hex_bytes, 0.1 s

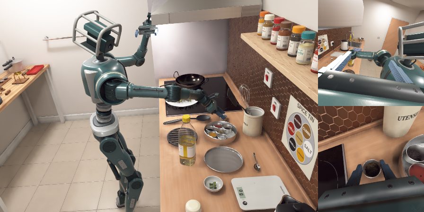R 334 859 1332, 72 68 -12, -15 -2 -99, 52. L -112 358 1535, -7 7 -100, -100 1 7, 110. Base. Camera 1805, -4 49 87, 100 9 0

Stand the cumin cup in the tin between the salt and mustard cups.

8008008008008008009A8800800800800800800000800800800
